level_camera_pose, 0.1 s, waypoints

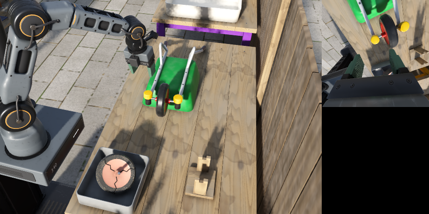R -62 749 1021, 15 98 9, 90 -10 -41, 65. Camera 1026, 1 68 74, 100 -1 0
R484687505515598509590490459065

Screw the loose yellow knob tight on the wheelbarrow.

R481674503529594517588481457070
